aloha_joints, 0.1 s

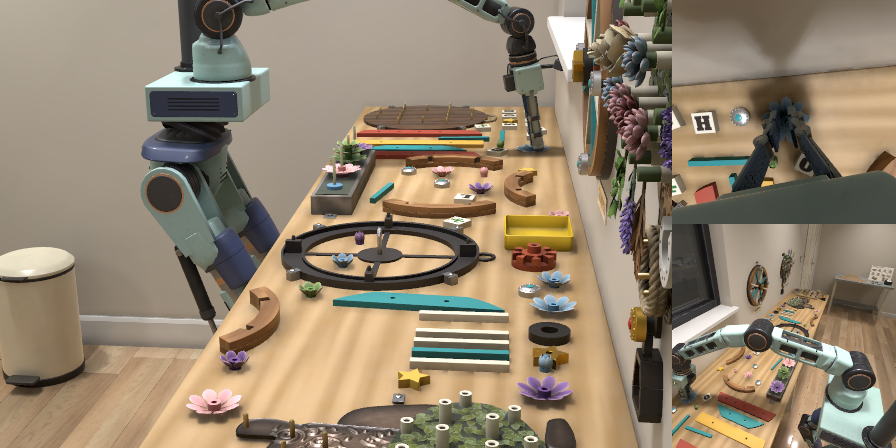R joints -13 69 4 49 -5 51 6, 734 176 830, 18 4 -98, 19 -98 0, 14. Torso joints 373. Base. Camera 678 -2303 1368, -16 94 -29, 99 16 -3
[-0.223, 1.213, 0.062, 0.856, -0.086, 0.888, 0.099, 0.10, 0.373, 0.000, 0.000, 0.000]

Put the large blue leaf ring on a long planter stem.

[-0.217, 1.122, 0.063, 0.938, -0.084, 0.896, 0.097, 0.08, 0.373, 0.000, 0.000, 0.000]
